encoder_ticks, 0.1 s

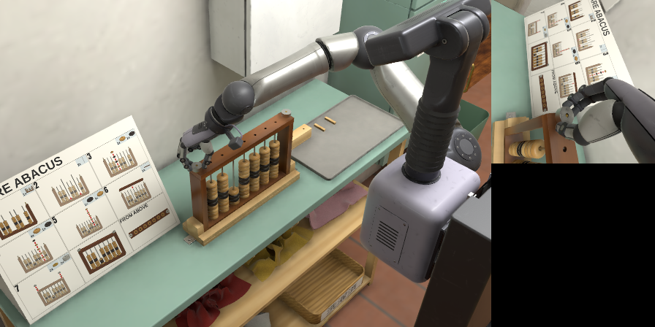R joints 125 7 66 90 -77 -44 40, 490 165 225, -1 -1 -100, 73 68 -1, 17, tips 11 25 104, 20 55 105, 5 53 104, -8 35 48. Torso joints 721. Base. Camera -277 762 1086, 54 -52 -66, -70 -71 0
3465,2133,2801,3068,1169,1548,2498,17,11,25,104,20,55,105,5,53,104,-8,35,48,721,0,0,2048

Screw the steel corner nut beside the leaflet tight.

3574,2007,2722,3057,1137,1446,2943,2,14,35,101,19,49,103,5,49,103,-8,36,47,720,0,0,2048
